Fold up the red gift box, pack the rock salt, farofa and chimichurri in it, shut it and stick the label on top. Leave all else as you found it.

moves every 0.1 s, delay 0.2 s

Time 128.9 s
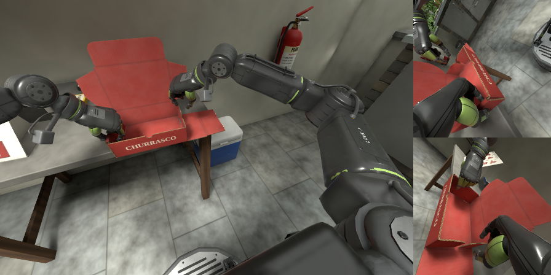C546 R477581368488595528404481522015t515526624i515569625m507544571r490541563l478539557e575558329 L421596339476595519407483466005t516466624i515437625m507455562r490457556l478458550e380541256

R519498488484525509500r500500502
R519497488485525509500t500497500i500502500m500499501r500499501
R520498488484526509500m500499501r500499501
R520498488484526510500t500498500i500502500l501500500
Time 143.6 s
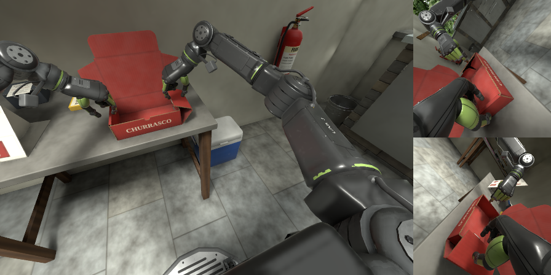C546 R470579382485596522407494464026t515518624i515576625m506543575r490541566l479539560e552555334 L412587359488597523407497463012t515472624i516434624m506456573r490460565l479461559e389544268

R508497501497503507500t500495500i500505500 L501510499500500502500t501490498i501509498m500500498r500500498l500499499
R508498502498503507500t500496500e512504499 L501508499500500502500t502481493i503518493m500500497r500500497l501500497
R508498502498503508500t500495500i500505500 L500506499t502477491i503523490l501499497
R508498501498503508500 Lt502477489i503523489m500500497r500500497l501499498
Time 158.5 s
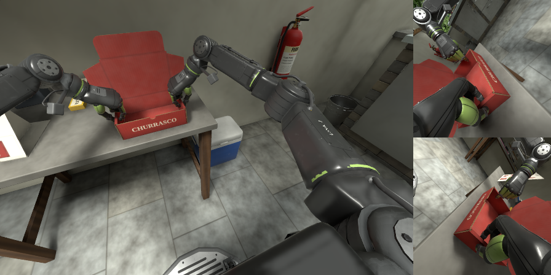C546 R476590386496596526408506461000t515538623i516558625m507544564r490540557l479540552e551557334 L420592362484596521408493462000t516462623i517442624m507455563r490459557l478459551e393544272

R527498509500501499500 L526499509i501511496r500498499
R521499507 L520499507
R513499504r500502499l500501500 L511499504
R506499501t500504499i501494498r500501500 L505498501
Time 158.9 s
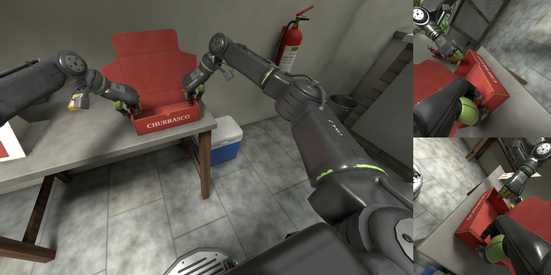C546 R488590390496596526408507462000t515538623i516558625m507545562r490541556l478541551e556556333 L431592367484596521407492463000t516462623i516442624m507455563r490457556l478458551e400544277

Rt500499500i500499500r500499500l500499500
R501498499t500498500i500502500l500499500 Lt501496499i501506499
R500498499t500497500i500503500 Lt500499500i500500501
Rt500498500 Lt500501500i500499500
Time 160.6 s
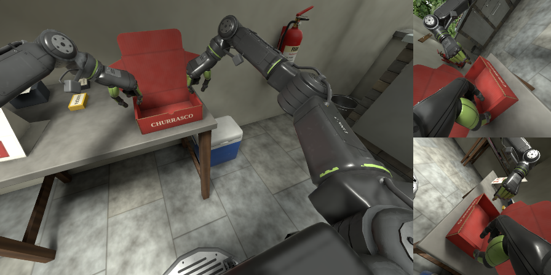C546 R489578391490597524407500462016t515525624i515569625m506543572r490540565l478539559e556552334 L433580367490597524407500463015t515474624i515431625m507457571r490459563l478460556e400541277

R511497481 L488479478501493497500t500503500m499500502r500500502l501500501
R515496473t500495500i500504500e535503493 L482469468502490495500t500505500i500496500m499499502r500501501l501500501
R516496470 L481467464501490495500i500497500r500501501
R516496471t500495500i500505500 L481468465501490495500t500505500i500495500l500501501
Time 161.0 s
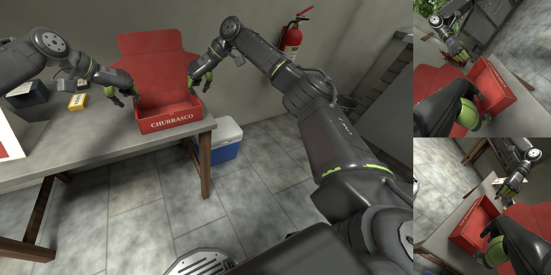C546 R492578387490597524407500462019t515523624i515571625m506543574r490540566l479539559e562553332 L430576363491597524409502459018t515476624i515429626m507457573r490459565l478460558e395538272

R516498473 L481469467501489495500
R516497473500500500500t500495500i500505500 L481468467501489495500t500505500i500495500e480487462
R516497472 L481468467501490495500e483489463
R517497472t500495500i500505500 L481467466501490495500t500505500i500496500e485492463
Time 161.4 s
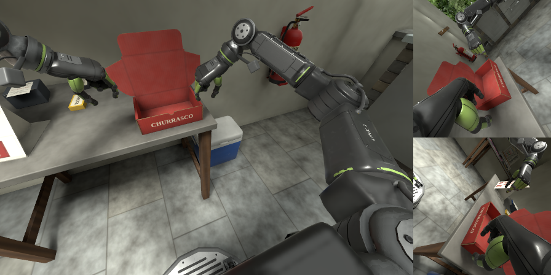C546 R499578374490597524407500462027t515518624i515576626m506543574r490540566l479539559e579555328 L421561347495597525419510443027t515482624i515423626m506456574r490460566l478461559e380531252

R517497472i500503500 L481468466501490495500e488492464
R517496472t500495500i500505500 L481468466501490495500t500505500i500495500
R516497472i500503500 L481468466501490494500t500504500
R516497473t500495500i500505500 L481468466501489495500t500505500i500495500
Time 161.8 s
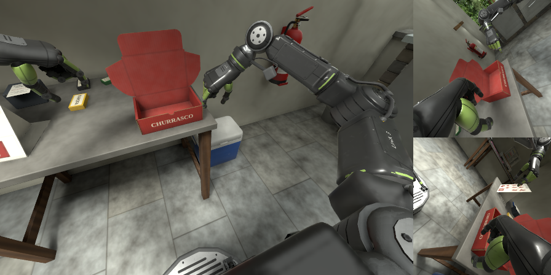C546 R507577362490597524407500462035t515512624i515581626m506543574r490540566l479539559e591555322 L413547333498596527429518431034t515487624i515419626m506456574r490460566l478461559e374528236

R516497473i500503500 L482468466501489495500
R517497472t500495500i500505500 L482468467501490495500t501505500i500496500
R517497472i500503500 L481468467501490495500i500497500
R517497472t500495500i500505500 L481468466501489495500t500505500i500495500
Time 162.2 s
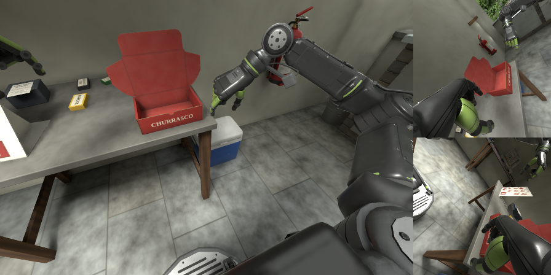C546 R513576352490597524407500463042t515508624i515586626m506543574r490540566l479539559e598555316 L406535321501596529441524422042t515492624i515414626m506456574r490460566l478461559e372527225

R516497472i500503500 L482468466501489495500e500497475
R517497473t500495500i500505500 L485472471501491496500t500504500i500497500
R517497473i500503500 L489479479501494497500t500502500
R513498479 L493488488500496499500
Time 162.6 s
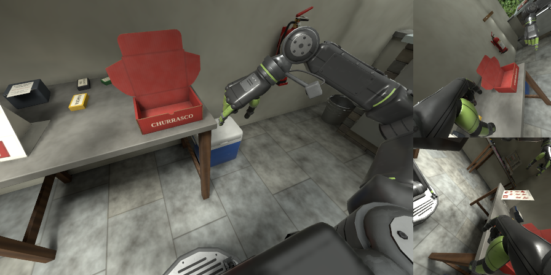C546 R520575340490597524407500462050t515503624i515591626m506543574r490540566l479539559e607555308 L398522306503595531457529415050t515497624i515409626m506456574r490460566l478461559e371528214

R506499490 L497495495
hold
hold
hold
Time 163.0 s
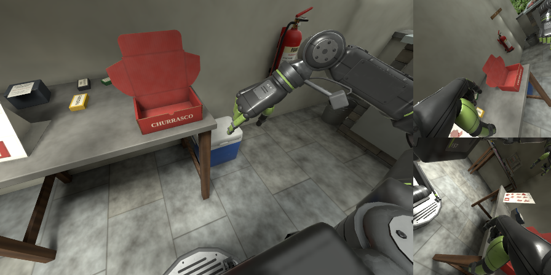C546 R525575332490597524407500463054t515499624i515594626m506543574r490540566l479539559e612554301 L395516300504595532463531412052t515499624i515408626m506456574r490460566l478461559e371527211

hold
hold
hold
R499499501
hold
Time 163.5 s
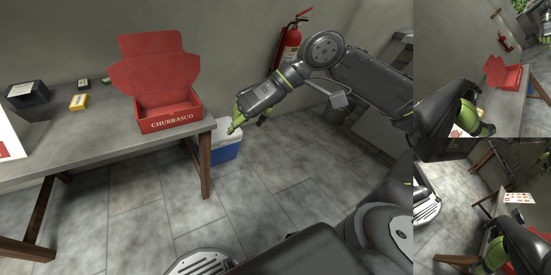C546 R525575332490597524407500462054t515499624i515594626m506543574r490540566l479539559e612554301 L395516300504595532463531412052t515499624i515408626m506456574r490460566l478461559e371527211

hold
hold
B501501500
B502506498
R500500500 B505513496
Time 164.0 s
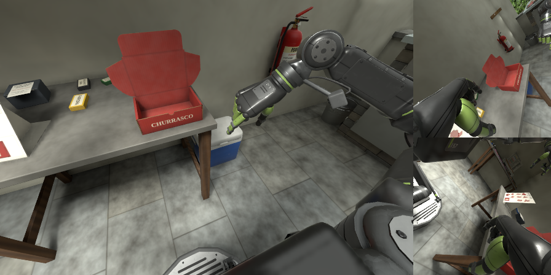C546 R525575332490597524407500462054t515499624i515594626m506543574r490540566l479539559e612554301 L395516300504595532463531412052t515499624i515408626m506456574r490460566l478461559e371527211

B508519493
L496501500500500499500 B510526491
B512532489
B515537487
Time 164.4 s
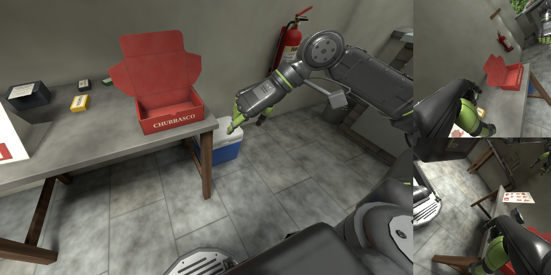C546 R525575332490597524407500462054t515499624i515594626m506543574r490540566l479539559e610554301 L394516300503595532463531412052t515499624i515408626m506456574r490460566l478461559e368527211

B518542486
B519547484
B521552482
B523556480
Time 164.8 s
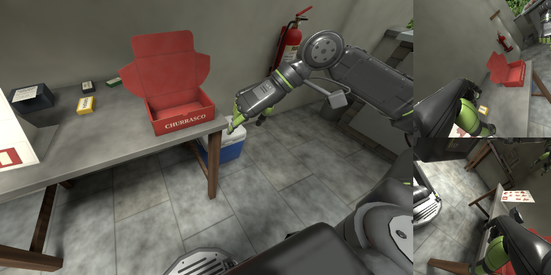C546 R525575332490597524407500462054t515499624i515594626m506543574r490540566l479539559e609554300 L395516301504595532463531412052t515499624i515408626m506456574r490460566l478461559e368527211

B524559480
B526562479
B527564478
B527566477
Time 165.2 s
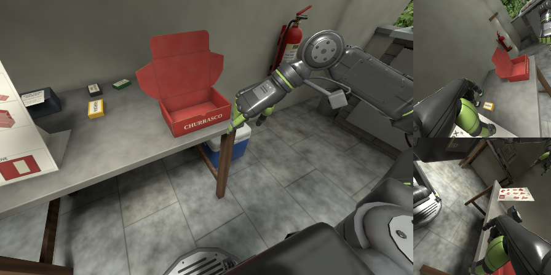C546 R525575332490597524407500462054t515499624i515594626m506543574r490540566l479539559e612554301 L395516301504595532463531412052t515499624i515408626m506456574r490460566l478461559e371527211

B527567477
B528567477
B528566477
B527566477
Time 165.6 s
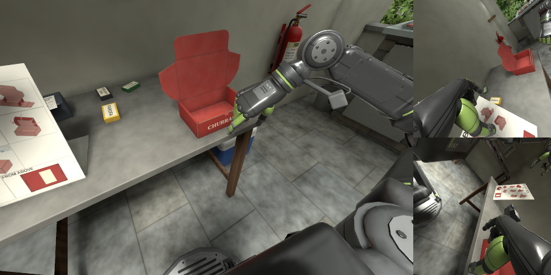C546 R525575332490597524407500462054t515499624i515594626m506543574r490540566l479539559e612554301 L395516301504595532463531412052t515499624i515408626m506456574r490460566l478461559e371527211

B526564478
B525561479
B524559480
B523555481
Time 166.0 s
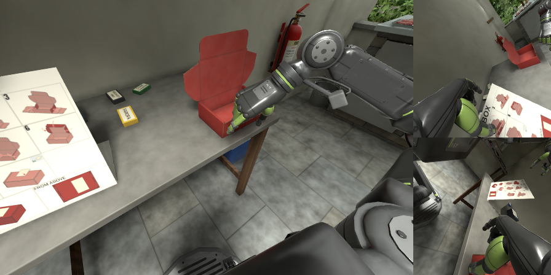C546 R525575332490597524407500462054t515499624i515594626m506543574r490540566l479539559e613554301 L395516301504595532463531412052t515499624i515408626m506456574r490460566l478461559e371527211

B522551482
B519547484
B517542486
B515536488
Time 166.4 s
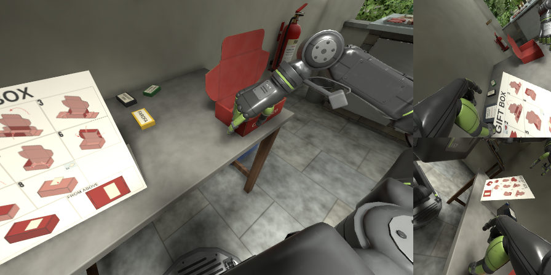C546 R525575332490597524407500462054t515499624i515594626m506543574r490540566l479539559e611554300 L395516301504595532463531412052t515499624i515408626m506456574r490460566l478461559e369527211

B512531489
B509525491
B507518494
B505512496
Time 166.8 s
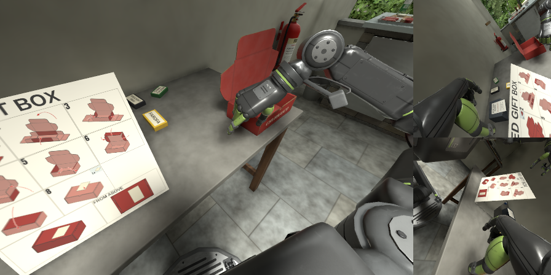C546 R525575332490597524407500462054t515499624i515594626m506543574r490540566l479539559e613554301 L395516301504595532463531412052t515499624i515408626m506456574r490460566l478461559e372527211

hold
hold
hold
hold
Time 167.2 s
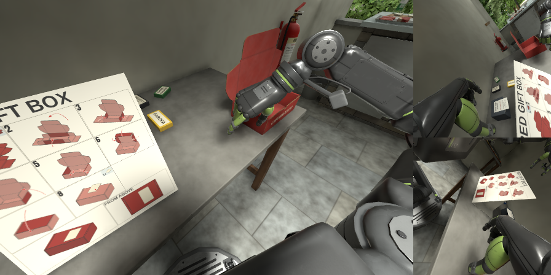C546 R525575332490597524407500462054t515499624i515594626m506543574r490540566l479539559e613554301 L395516301504595532463531412052t515499624i515408626m506456574r490460566l478461559e372527211

hold
hold
hold
hold
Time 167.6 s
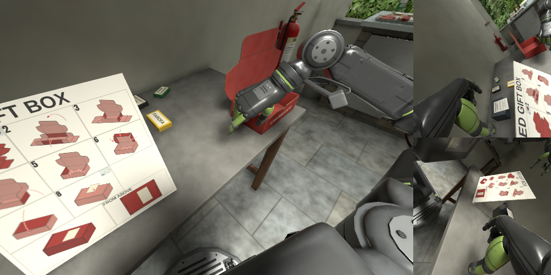C546 R525575332490597524407500462054t515499624i515594626m506543574r490540566l479539559e612554301 L395516301504595532463531412052t515499624i515408626m506456574r490460566l478461559e371527211

R475501513501497501500 L482519507497489500500
R450503527501494501500 L463540515494478499500
R438504533501493501500 L454550520493474498500
R438504533502493501500 L454549519493474498500
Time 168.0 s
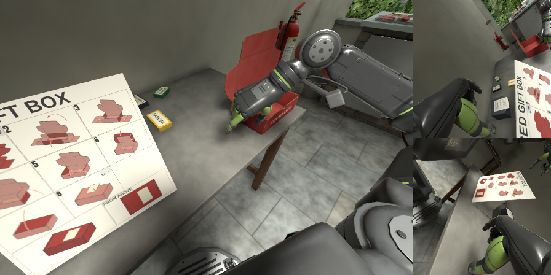C546 R521575334489596524408499461054t515499624i515594626m506543574r490540566l479539559e609555305 L392519302502595530469529410052t515499624i515408626m506456574r490460566l478461559e370528211

R440503531503493501500e443501537 L457547518494474499500e498506502
R441503531503493501500e442498531 L458547518494474498500
R442502531503493502500 L459547518494473498500
R441503532502493502500 L458549519494473497500
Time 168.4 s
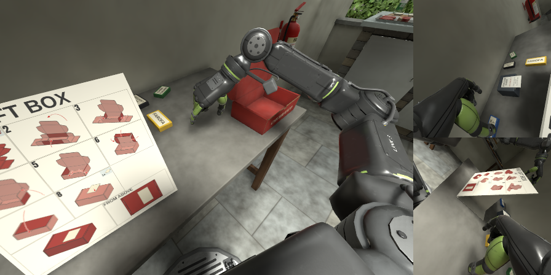C546 R495577348486596524413500451054t515499624i515594626m506543574r490540566l479539559e585557325 L372541309495598519507519402052t515499624i515408626m506456574r490460566l478461559e370533210

R441503532502493502500 L459548520494473496500
R443504531502493501500 L460547520495474496500e502498528
R449503527503494501500 L463543519496476496500
R456502524503495501500 L467538516496478497500
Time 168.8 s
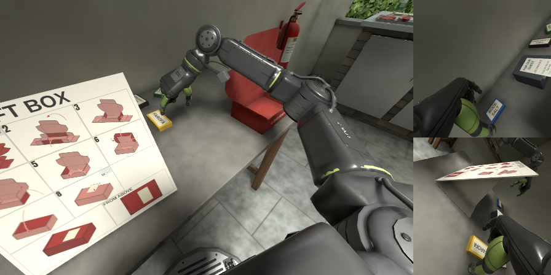C546 R466578364481595525419499441054t515499624i515594626m506543574r490540566l479539559e550556334 L352565318496600506550507414052t515499624i515408626m506456574r490460566l478461559e370534221

R468501518502496501500 L476529512497482498500
R484500508 L489514507499491499500
R498498502
R503498500501500501500
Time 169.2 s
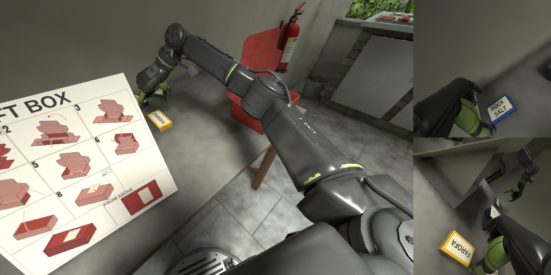C546 R450580372479594525424500436054t515499624i515594626m506543574r490540566l479539559e531553333 L340580323500600500571500430052t515499624i515408626m506456574r490460566l478461559e371535230

L502497499
hold
hold
hold
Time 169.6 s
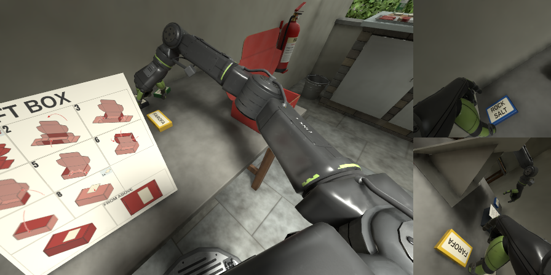C546 R449579373478594526424500435054t515499624i515594626m506543574r490540566l479539559e530552332 L339581324500600500573500431052t515499624i515408626m506456574r490460566l478461559e371536231

R502499498
hold
R502499499
hold
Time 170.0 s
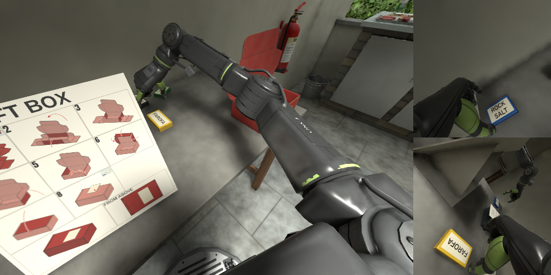C546 R449580373478594526424500435054t515499624i515594626m506543574r490540566l479539559e530553332 L339581324500600500573500431052t515499624i515408626m506456574r490460566l478461559e371536231

hold
R503519502 L503519502
R505539505 L505539504
R505544506e504521500 L504543503
R504535503t500501500 L503535502t500498500
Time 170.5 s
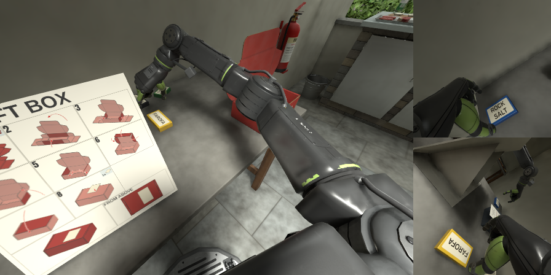C546 R449586374478594526424500435054t515499624i515594626m506543574r490540566l479539559e531558333 L340587325500600500573500431052t515499624i515408626m506456574r490460566l478461559e370539233

R503526500t500506501i500496501m500500499 L503527500t500499500e500506503
R502520499t500501500i500501500m500501500 L502519499
R501511499i500500499m500501500 L502508499t500501500
Ri500501499m500500501 L501503499
